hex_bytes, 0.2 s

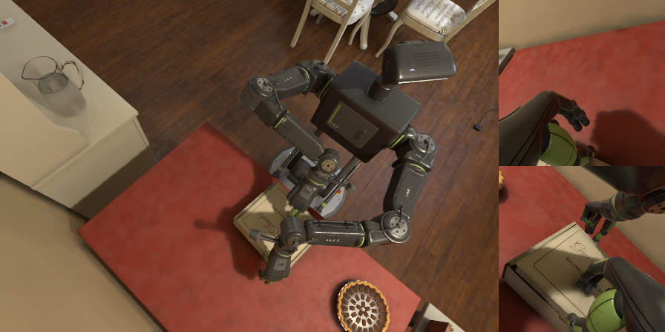R 261 913 256, -1 100 0, -59 -1 -81, 38, tips 16 21 124, 23 75 125, 6 73 124, -10 42 57, -22 42 52. L 141 949 66, -16 98 14, 8 -13 99, 28, tips 14 -25 125, 23 -68 125, 6 -67 125, -10 -41 66, -21 -39 59. Base. Camera 1005, 9 91 41, 100 -10 0

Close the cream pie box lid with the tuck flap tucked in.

8087EC86288E8208049B67FB7E580780180C8068008008007FB8008108037F380F800800800800800800A96800800800800800800800800800800800800800800800800800800
